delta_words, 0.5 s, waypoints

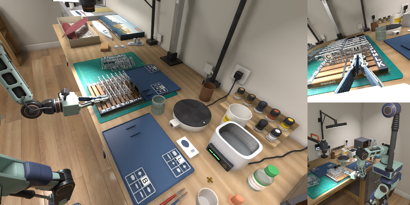R -217 514 561, 82 23 52, 53 -1 -85, 3. Base. Camera 1338, 4 68 73, 100 -6 0

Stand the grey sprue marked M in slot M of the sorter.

R left 1 near 1 tipaway 0 open 11 B500499500
